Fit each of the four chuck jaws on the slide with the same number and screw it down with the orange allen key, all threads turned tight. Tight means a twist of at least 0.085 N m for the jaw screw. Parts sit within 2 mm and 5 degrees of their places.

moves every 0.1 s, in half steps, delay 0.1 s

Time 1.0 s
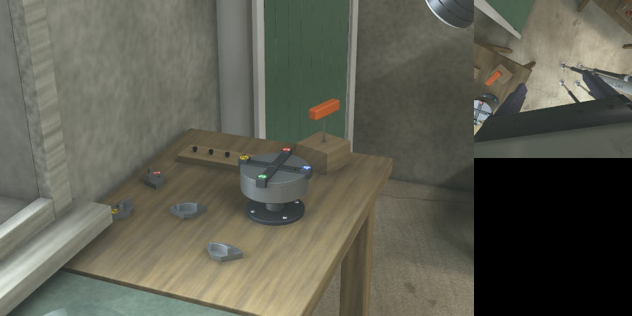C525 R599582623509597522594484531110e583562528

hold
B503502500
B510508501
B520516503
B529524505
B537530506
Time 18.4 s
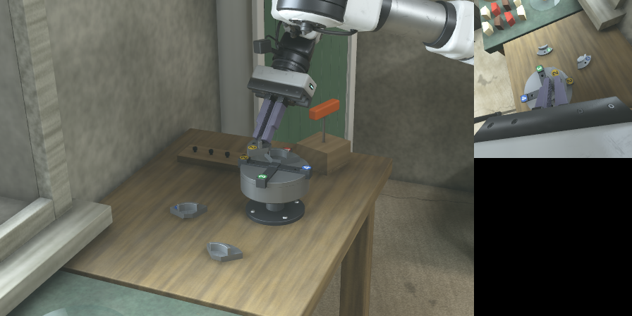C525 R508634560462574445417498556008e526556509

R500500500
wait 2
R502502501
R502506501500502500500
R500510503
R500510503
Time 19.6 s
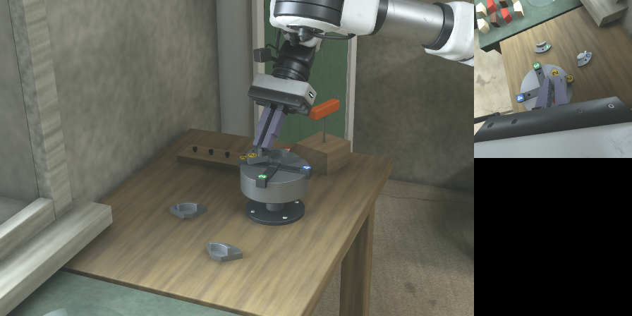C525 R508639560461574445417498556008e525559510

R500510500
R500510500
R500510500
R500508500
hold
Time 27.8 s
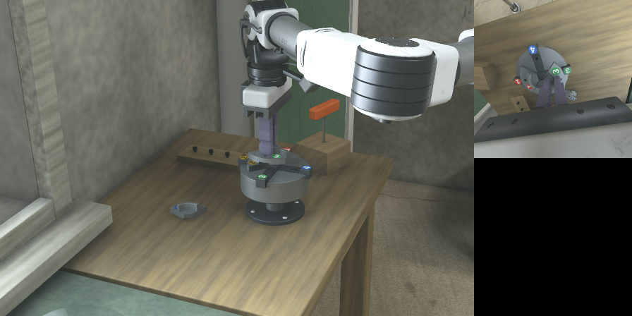C525 R511636552499600501459500409007e546574468

R502510501
R502510501
R503510500
R501510498
R500510500
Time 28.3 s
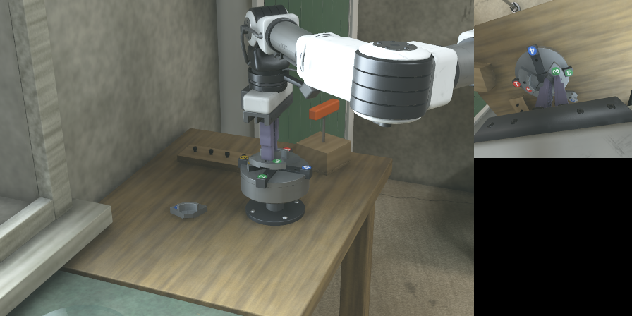C525 R511639552499600501459500409007e546576468

R500510500
R500512500
R500512500
R500510500
R500510500
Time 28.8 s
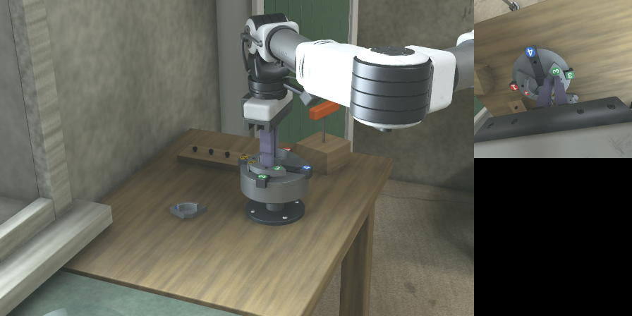C525 R511642552499600500459500409007e546577468

hold
R500502500
hold
hold
R500502500500500500515
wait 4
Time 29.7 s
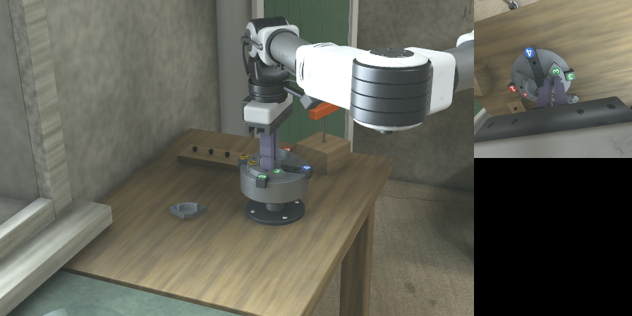C525 R511643552499600500459500409017e545578468

hold
hold
R500500500
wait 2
R500494500
R500484500
R500474500
R497470500499496502500
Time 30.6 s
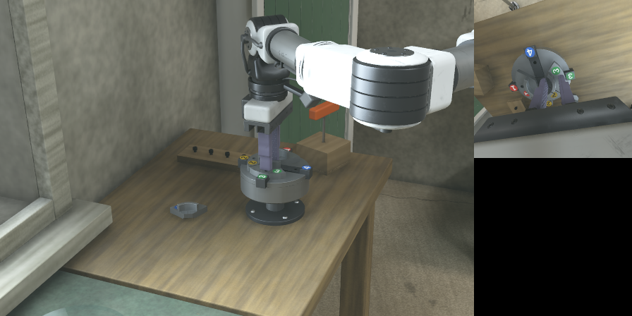C525 R511641552499600500459500409022e546576468

R492472501500474503500
R483476501502446507500e502488501
R470482503503420508500
R459490504505406510500
R455496506506400511500
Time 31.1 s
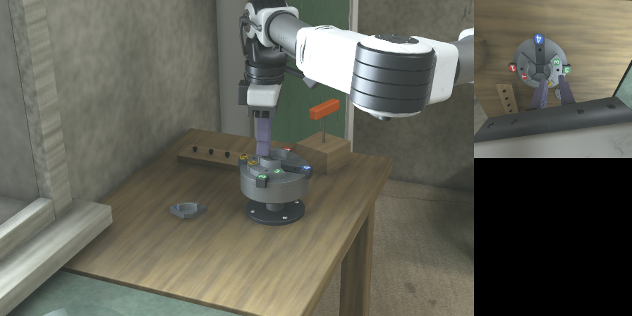C525 R506635552494600501504501400022e545572469

R452500506508398512500
R452502506511398512500
R454504505514398512500
R456510504516400512500e491512508
R458518506519400511500
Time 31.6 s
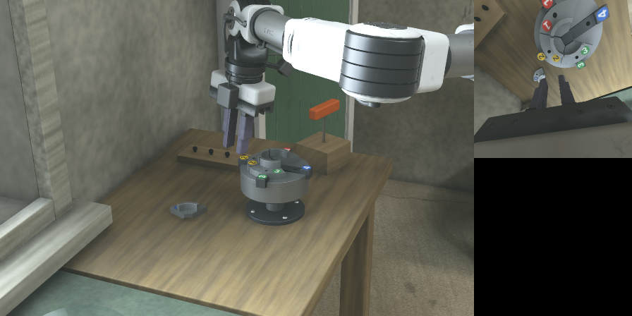C525 R494635553483599500582514445022e542571473

R461526506519400511500
R464528505522400511500
R466530505524402513500
R466530505526402512500e492538503
R468530504529402512500e493548502
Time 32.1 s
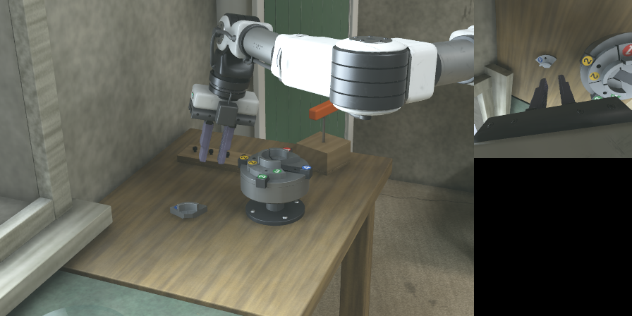C525 R483642555473596500590526535022e539578475

R468532504529402512500
R468532504532404512500
R469532505535406512500
R473528503533414510500
R480528504529426509500
